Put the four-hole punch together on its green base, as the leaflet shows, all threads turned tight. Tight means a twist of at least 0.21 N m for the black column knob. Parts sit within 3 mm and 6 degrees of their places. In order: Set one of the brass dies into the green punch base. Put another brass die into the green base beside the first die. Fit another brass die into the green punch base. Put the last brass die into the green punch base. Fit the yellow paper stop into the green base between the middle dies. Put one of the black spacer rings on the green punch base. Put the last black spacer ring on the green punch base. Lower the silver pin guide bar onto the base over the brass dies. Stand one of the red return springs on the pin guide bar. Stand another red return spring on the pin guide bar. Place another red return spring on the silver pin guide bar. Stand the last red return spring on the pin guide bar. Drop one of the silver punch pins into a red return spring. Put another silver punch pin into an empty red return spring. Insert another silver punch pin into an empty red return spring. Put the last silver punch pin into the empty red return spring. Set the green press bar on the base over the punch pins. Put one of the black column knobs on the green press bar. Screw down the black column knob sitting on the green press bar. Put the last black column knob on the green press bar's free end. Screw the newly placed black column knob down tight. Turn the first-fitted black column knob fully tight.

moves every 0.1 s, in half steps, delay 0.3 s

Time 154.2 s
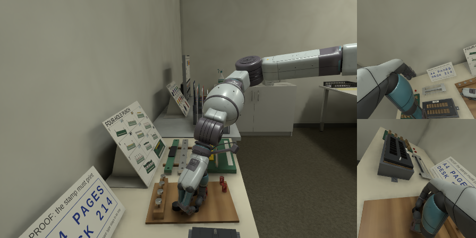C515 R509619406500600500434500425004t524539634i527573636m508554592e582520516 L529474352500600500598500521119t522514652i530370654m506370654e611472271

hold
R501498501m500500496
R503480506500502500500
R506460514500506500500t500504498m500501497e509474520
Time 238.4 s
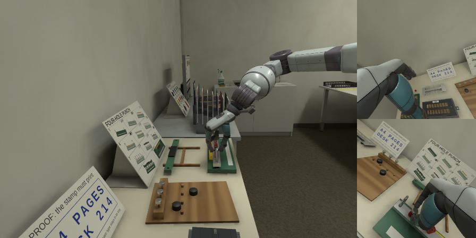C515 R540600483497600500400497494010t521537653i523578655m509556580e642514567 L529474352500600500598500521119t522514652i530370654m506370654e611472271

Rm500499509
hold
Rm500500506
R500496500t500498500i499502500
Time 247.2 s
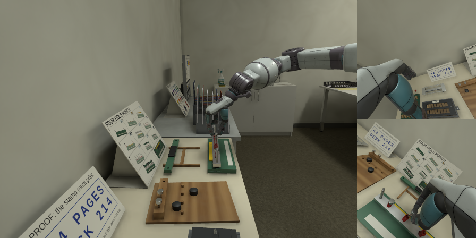C515 R542588503497600500400497494006t521538653i524573655m509556579e660511573 L529474352500600500598500521119t522514652i530370654m506370654e611473271

R500510500
R501512499
R501512499
R500512500
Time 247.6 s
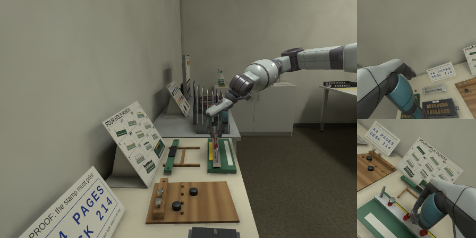C515 R542590503497600500400497494006t521538653i524573655m509556579e660511573 L529474352500600500598500521119t522514652i530370654m506370654e611473271

R500512500
R500510500
R500508500
R500506500
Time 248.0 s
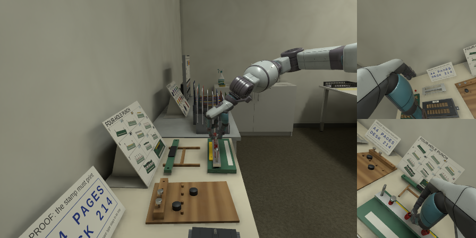C515 R542593503497600500400497494006t521538653i524573655m509556579e659512573 L529474352500600500598500521119t522514652i530370654m506370654e611473271

R500506500
R500506500
R500508500
R500510500
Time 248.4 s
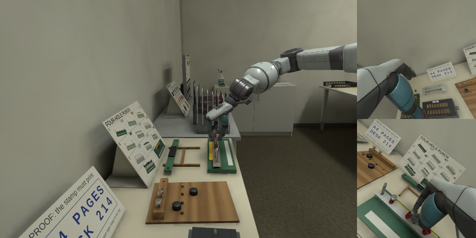C515 R542595503497600500400497494006t521538653i524573655m509556579e659512573 L529474352500600500598500521119t522514652i530370654m506370654e611473271

R500512500
R500512500
R500512500
R500510500
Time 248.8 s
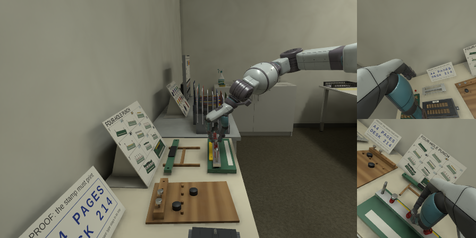C515 R542596503497600500400497494006t521538653i524573655m509556579e658512572 L529474352500600500598500521119t522514652i530370654m506370654e611473271

R500508500
Re497494500
hold
R500500500
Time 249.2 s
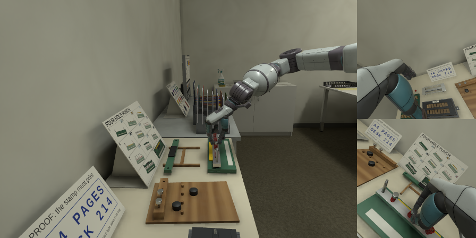C515 R542599503497600500400497494006t521538653i524573655m509556579e658513572 L529474352500600500598500521119t522514652i530370654m506370654e611473271

hold
hold
hold
hold
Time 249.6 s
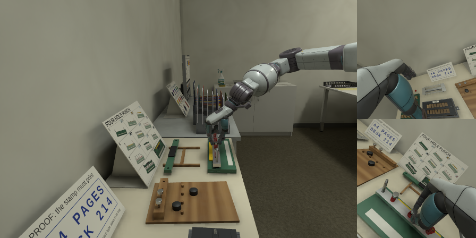C515 R542600503497600500400497494006t521538653i524573655m509556579e657512572 L529474352500600500598500521119t522514652i530370654m506370654e611472271

hold
Rt501505499i500496499
Rt500501500i500499500
Rt500499500i500501500
hold
Rt500499500i500501500
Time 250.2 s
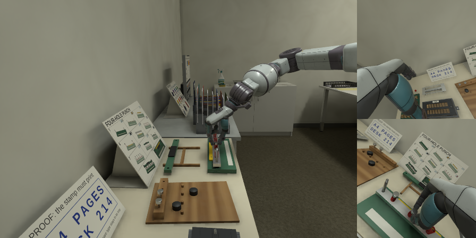C515 R542600503497600500400497494006t521538653i524573655m509556579e657512572 L529474352500600500598500521119t522514652i530370654m506370654e611472271

Rt500499500
Rt500497500i499503500
hold
Rm500500501
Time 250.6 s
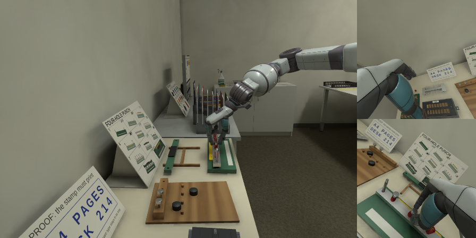C515 R542600503497600500400497494008t521537653i524574655m509556579e657512572 L529474352500600500598500521119t522514652i530370654m506370654e611472271

Rt501501500i500503500m500498505
Ri500502499m500499504
Rt501503500m500499509
Rt500502500m500501506
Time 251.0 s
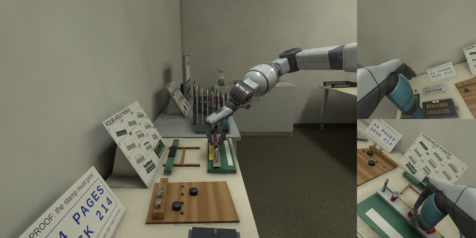C515 R542600503497600500400497494012t521534653i523577656m509556579e657512572 L529474352500600500598500521119t522514652i530370654m506370654e611472271

hold
Rm499500503
Rm499500503
R499496499t500497500i500503500
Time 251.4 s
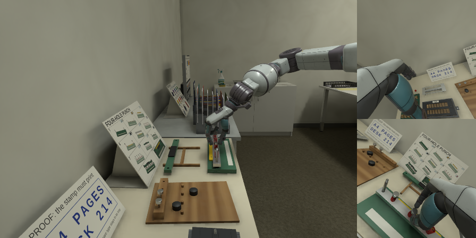C515 R542600503497600500400497494010t522536653i523579655m509554588e657512572 L529474352500600500598500521119t522514652i530370654m506370654e611472271

R496480493t500495500i499505500m500500502
R487466482m500500502
R471464455
R453470427
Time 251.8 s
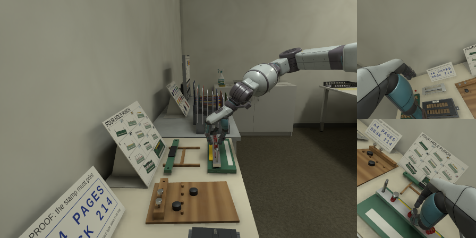C515 R542599502497600500400497494011t521536653i523580655m508555591e657512572 L529474352500600500598500521119t522514652i530370654m506370654e611472271

R442480413
R439486411
R442490411
R442492411
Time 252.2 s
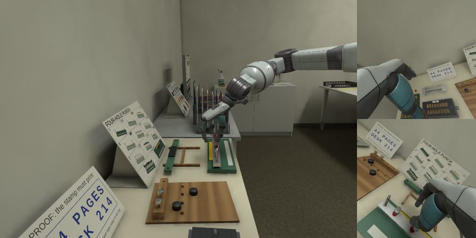C515 R535592492497600500400497494017t521532653i523584655m508555593e649512570 L529474352500600499598500521119t522514652i530370654m506370654e611472271

R442494411
R442496411
R442496411
R442498411e417508437
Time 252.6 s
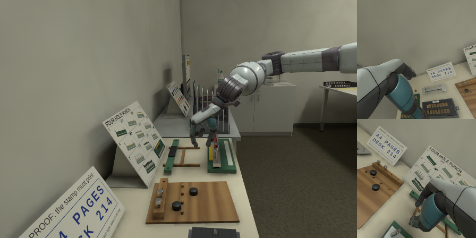C515 R522590473497600500400497494017t521532653i523584655m508555593e629515561 L529474352500600499598500521119t522514652i530370654m506370654e611472271

R442500411e419502434
R442500411
R442498411
R442502411
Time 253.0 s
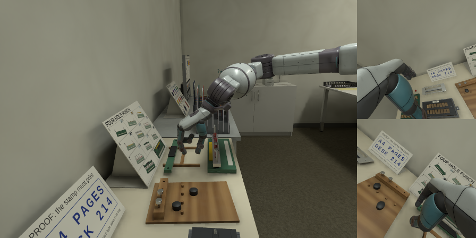C515 R511590457497600500400497494017t521532653i523584655m508555593e610517548 L529474352500600499598500521119t522514652i530370654m506370654e611472271

R442506411e435508418
R440508412e440504418
R442508413e446506418
R449514423e455510423
